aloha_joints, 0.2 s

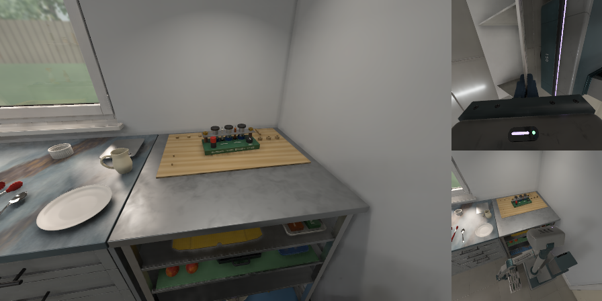R joints -90 98 5 54 -5 57 -86, 33 458 286, -1 -49 -87, 0 -87 49, 3. Torso joints 311. Base. Camera 13 138 1350, 87 -13 -48, -14 -99 0
[-1.568, 1.709, 0.091, 0.950, -0.095, 1.002, -1.492, 0.03, 0.311, 0.000, 0.000, 0.000]

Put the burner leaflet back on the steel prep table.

[-1.569, 1.721, 0.091, 0.929, -0.095, 1.016, -1.493, 0.00, 0.332, 0.000, 0.000, 0.000]
